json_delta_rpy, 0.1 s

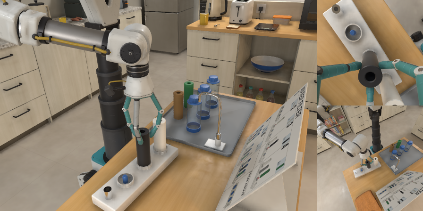R 453 -345 149, 0 0 -100, -42 91 0, 38, tips 0 -25 199, 22 13 199, -22 13 199. Base. Camera 864 -853 609, -50 72 -48, 83 55 -3

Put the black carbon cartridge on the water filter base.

{"arm": {"position": {"x": 0.1, "y": 0.0, "z": -0.8}, "grip": 0.13}}
